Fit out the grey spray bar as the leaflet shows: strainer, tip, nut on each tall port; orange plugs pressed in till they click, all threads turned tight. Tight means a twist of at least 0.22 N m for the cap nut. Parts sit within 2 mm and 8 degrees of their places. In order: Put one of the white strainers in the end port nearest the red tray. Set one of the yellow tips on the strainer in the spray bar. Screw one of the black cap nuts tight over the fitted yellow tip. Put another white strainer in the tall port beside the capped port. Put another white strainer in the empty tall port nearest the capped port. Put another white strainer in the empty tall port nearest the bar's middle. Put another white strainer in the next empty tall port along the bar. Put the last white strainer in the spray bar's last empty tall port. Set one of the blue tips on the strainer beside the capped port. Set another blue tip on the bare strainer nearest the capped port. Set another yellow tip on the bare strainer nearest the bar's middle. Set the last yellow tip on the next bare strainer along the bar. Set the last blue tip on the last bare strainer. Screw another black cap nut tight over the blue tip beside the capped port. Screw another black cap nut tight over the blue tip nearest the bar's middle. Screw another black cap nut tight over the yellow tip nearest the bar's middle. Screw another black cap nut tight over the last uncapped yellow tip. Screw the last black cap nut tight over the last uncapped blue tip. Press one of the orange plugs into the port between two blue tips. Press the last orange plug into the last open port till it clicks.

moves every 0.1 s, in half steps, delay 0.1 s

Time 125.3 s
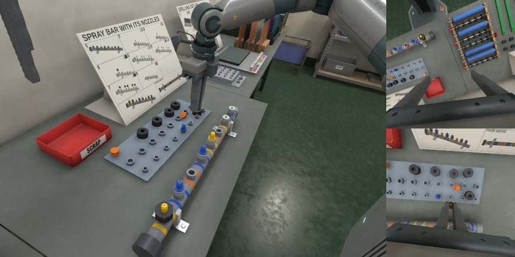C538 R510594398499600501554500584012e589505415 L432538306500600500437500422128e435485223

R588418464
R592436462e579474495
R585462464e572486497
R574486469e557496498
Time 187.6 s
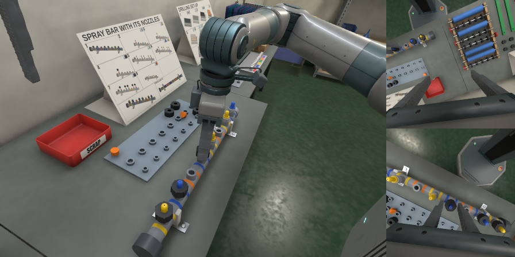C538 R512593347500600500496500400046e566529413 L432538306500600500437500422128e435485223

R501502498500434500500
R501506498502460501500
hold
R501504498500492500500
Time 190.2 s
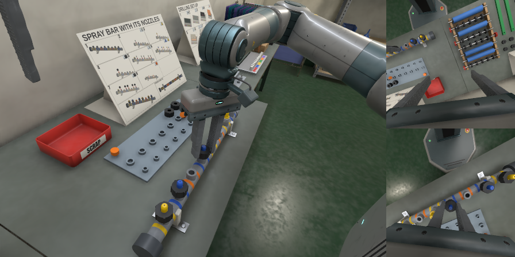C538 R512595347500600500408500462034e566527412 L432538306500600500437500422128e436486223

R501496498500646500500
R501496498500644500500
R501496498499644502500
R501496498499646502500e503486500
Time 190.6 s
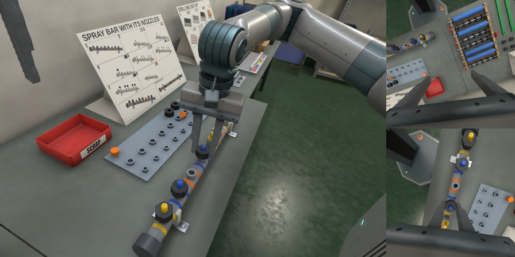C538 R512595347500600500409500542034e566524412 L432538306500600500437500422128e436486223

R501496498499646502500
R501496498499646502500
R501496498500646500500e500484497
R501496498500646500500
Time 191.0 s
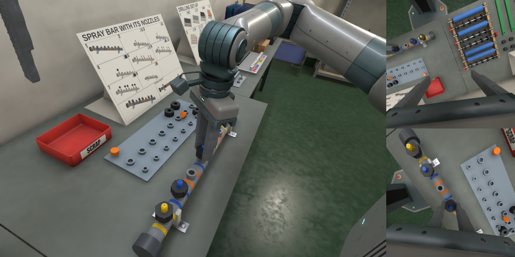C538 R512595347500600500480500598034e566522412 L432538306500600500437500422128e436486223

R501494498500646500500
R500494500500646500500
R500494500500646500500e501486498
R500494500500646500500
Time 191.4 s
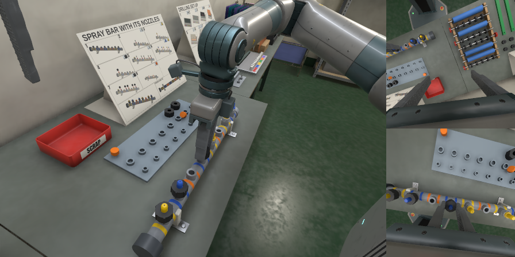C538 R512595347500600500550500587034e566520412 L432538306500600500437500422128e436486223

R500494500500642500500
R500494500500622500500e503486500
R500494500500598500500
R500494500500566500500
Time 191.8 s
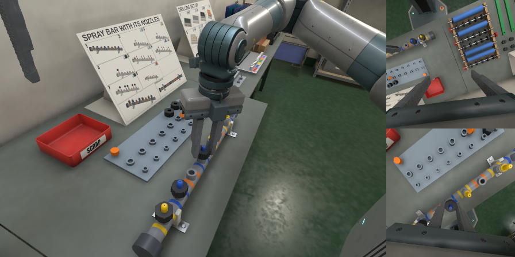C538 R512595347500600500597500525034e566518411 L432538306500600500437500422128e436486223

R500494500502542501512
hold
hold
hold
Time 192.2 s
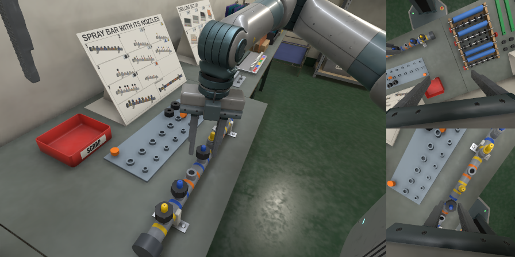C538 R512594347500600500600500494046e566516411 L432538306500600500437500422128e436486223

R504500498500492500500
R503500500500454500500
R503498500500408500500e500508500
R503498500500374500500
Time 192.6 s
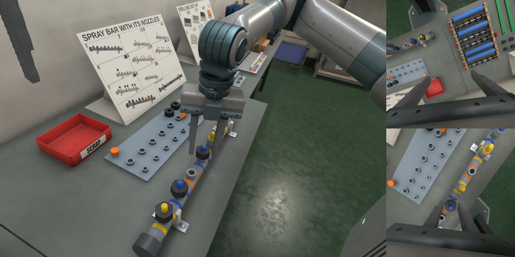C538 R512594347500600500600500500046e566517411 L432538306500600500437500422128e436486223

R503498500500360500500
R501498498500356500500
R501498498500354500500e498518503
R503500500500354500500
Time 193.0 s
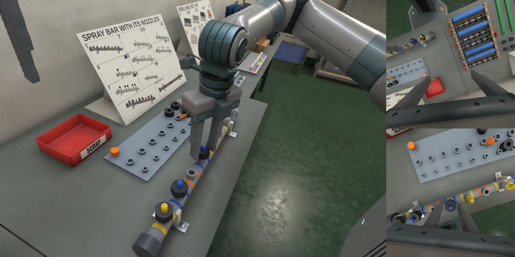C538 R512594347500600500574500568046e566519412 L432538306500600500437500422128e436486223

R501498498500354500500
R501498498500354500500e500512503
R501498498500354500500
R503500500500354500500
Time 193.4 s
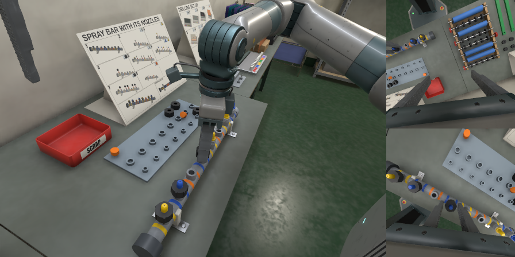C538 R512594347500600500499500600046e566522412 L432538306500600500437500422128e436486223

R503498500500354500500
R502498501500354500500e500516503
R500498500500352500500
R501500498500352500500
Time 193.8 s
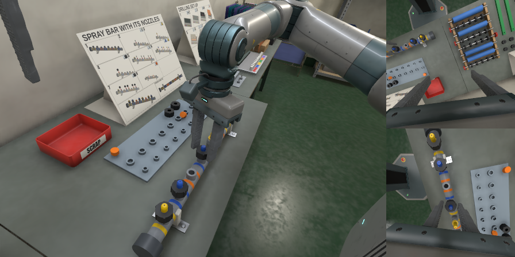C538 R512594347500600500425500567046e566524412 L432538306500600500437500422128e436486223

R501500498500354500500e499514502
R501498498500354500500
R503498500500354500500
R503498500500354500500e500510500
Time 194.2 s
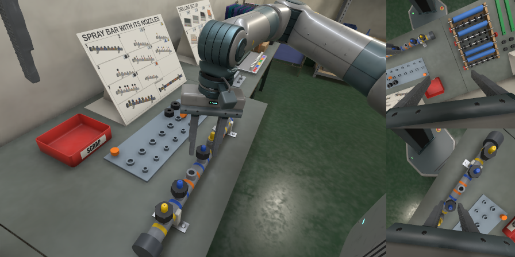C538 R512594347500600500401500489046e566526412 L432538306500600500437500422128e436486223

R503498500500354500500
R501498498500354500500
R501498498500354500500e497512500
R501500498500352500500
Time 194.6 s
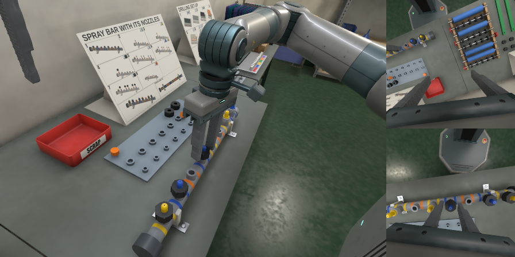C538 R512594347500600500441500419046e566528412 L432538306500600500437500422128e436486223

R502498501500356500500
R503498500500376500500
R503500500500402500500
R501504498500434500500e498504499
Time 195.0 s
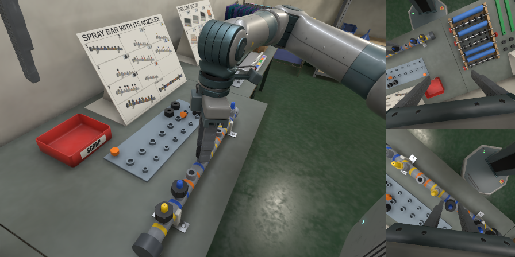C538 R512594347500600500518500402046e565530413 L432538306500600500437500422128e436486223

R501506498502460501500
R501504498502480501500
hold
hold
